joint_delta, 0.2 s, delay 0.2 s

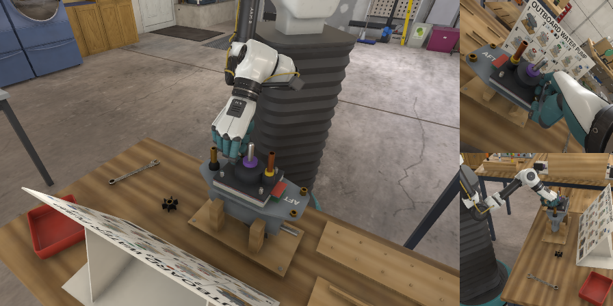R joints 6 10 109 -15 -87 40, 444 -343 192, 1 0 -100, 75 -66 1, 6, tips 18 31 105, 22 62 107, 7 43 71, -10 40 64, -21 39 58. Torso joints 450. Base. Camera 890 -466 562, -77 18 -61, 22 98 1

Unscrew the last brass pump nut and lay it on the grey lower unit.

R560432414338418682501t500500500i500500500m500500500l501500500 B500500500
